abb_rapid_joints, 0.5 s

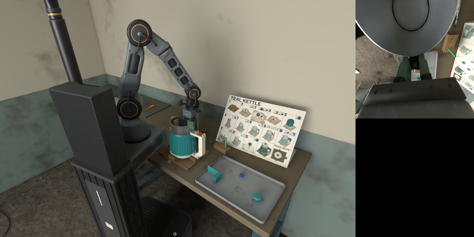R joints 53 10 138 1 32 -129, 241 -235 219, 0 1 -100, 97 -25 0, 21. Torso joints 590. Base. Camera -554 -617 736, 76 45 -47, 48 -87 -6
MoveAbsJ [52.6,10.1,138.4,0.6,31.7,-128.7], vmax, fine, tool0;
g_MoveTo 20.6;
Set_torso [589.6];
Set_base [0.0,0.0,0.0];

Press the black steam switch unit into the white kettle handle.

MoveAbsJ [52.9,13.1,138.4,0.6,28.6,-129.0], vmax, fine, tool0;
g_MoveTo 0.0;
